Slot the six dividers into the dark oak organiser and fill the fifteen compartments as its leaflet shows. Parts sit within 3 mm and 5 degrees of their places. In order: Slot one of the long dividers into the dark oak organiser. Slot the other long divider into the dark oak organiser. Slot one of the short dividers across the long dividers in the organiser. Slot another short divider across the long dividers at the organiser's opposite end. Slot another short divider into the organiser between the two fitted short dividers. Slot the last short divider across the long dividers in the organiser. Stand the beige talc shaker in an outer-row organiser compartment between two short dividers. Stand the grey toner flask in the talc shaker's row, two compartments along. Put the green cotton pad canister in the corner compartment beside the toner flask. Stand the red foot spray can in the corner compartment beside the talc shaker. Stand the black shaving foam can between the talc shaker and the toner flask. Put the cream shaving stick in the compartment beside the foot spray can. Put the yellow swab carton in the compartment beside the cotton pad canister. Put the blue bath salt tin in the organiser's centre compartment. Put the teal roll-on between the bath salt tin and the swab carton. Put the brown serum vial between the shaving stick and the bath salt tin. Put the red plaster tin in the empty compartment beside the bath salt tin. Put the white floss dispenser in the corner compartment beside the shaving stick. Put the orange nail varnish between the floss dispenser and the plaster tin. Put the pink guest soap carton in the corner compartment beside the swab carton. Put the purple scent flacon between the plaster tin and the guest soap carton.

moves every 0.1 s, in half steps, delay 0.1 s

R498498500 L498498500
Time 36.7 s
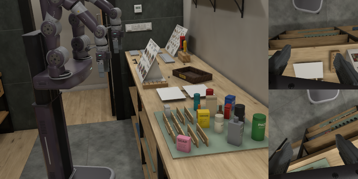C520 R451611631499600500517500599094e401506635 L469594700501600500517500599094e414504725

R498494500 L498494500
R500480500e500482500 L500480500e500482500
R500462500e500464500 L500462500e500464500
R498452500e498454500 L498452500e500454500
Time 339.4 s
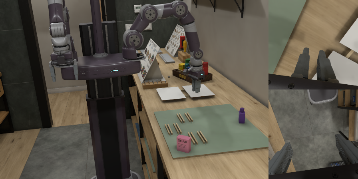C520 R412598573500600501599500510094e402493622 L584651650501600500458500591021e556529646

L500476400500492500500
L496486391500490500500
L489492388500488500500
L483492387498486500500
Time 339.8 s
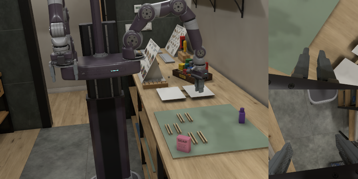C520 R412598572500600501599500510094e402493622 L584647630501600501452500588021e554527631

L475492389498486500500
L469492390498486500500
L463492391498486500500
L460492394498486500500
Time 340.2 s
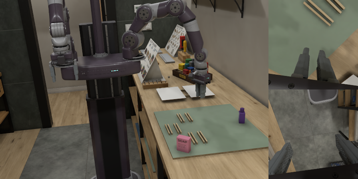C520 R412598572500600501599500510094e402493622 L579645606501600501443500582021e549526616

L458492396498484500500
L454492397498484500500
L450492397498486500500
L449492400498486500500
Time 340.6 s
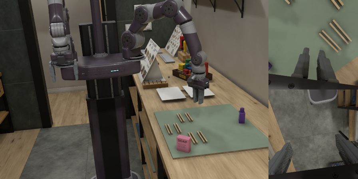C520 R412598572500600501599500510094e402493622 L571644584501600501434500575021e541527603

L449492400498484500500
L447492400496484501500
L447492400496486501500
L447492402498486502500
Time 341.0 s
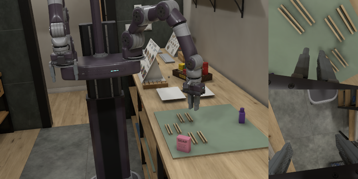C520 R412598572500600501599500510094e402493622 L560642562501600500426500568021e533529591

L449492400498488502500
L451492399498488500500
L453494401498488500500
L456500404498488500500
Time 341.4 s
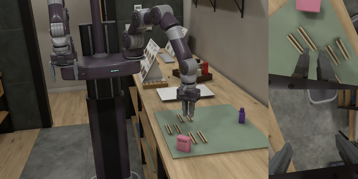C520 R412598572500600501599500510094e402493622 L550641540500600500420500560021e526534581

L461506410498490500500
L473518434498494500500
L484526460
L493520483498498500500
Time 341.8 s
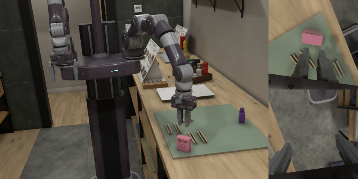C520 R412598572500600501599500510094e402493622 L543643524500600500417500556021e522544574

hold
hold
hold
hold
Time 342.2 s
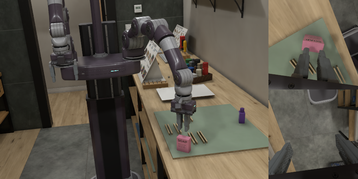C520 R412598572500600501599500510094e402493622 L543645523500600500416500555021e522545573

hold
hold
L499498504
hold
hold
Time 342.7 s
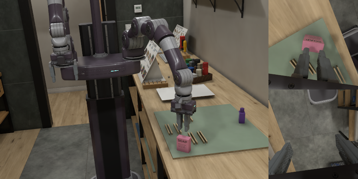C520 R412598572500600501599500510094e402493622 L543645523500600500416500555021e522545573

hold
L500502502500500500540
L500508502500500498540
L500516500500500498540
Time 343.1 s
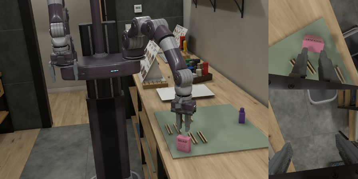C520 R412598572500600501599500510094e402493622 L543646523500600500416501555057e522546573

L500522500498500500519
L500530500498500500500
L500536500
L498532500
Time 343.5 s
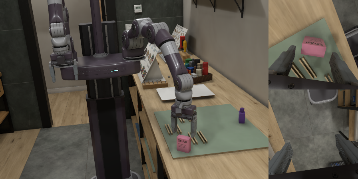C520 R412598572500600501599500510094e402493622 L543653522500600499416501555076e522551572

L498526502
L498520502
L500514502
hold
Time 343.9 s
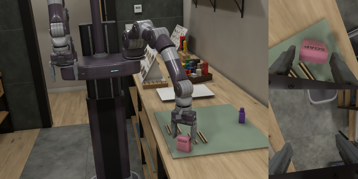C520 R412598572500600501599500510094e402493622 L543658522500600499416501555076e523555571

L498500502
hold
hold
L500498500500500500476
hold
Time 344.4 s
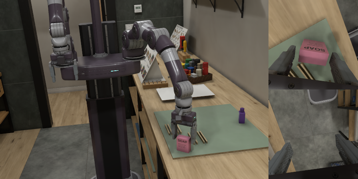C520 R412598572500600501599500510094e402493622 L543658522500600499416501555076e523556571

L498498502
hold
L498496502
L498496502500500500496
hold
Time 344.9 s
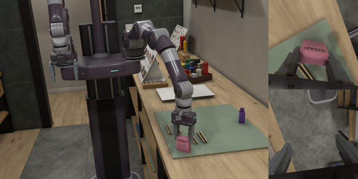C520 R412598572500600501599500510094e402493622 L543658522500600499416501555055e523556571

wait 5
L499470508500500500504
L504444520
L508432545
L514436573
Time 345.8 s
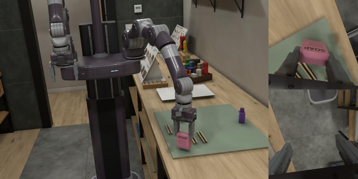C520 R412598572500600501599500510094e402493622 L544651525501600499416501555055e523545574

L519450592
L521466602
L524474607
L524476607
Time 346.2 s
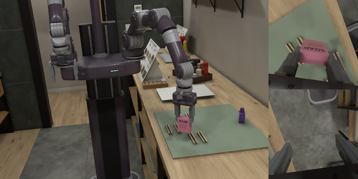C520 R412598572500600501599500510094e402493622 L548642544501600498416501555055e526530585

L522476608
L522478606
L521484604
L520494596
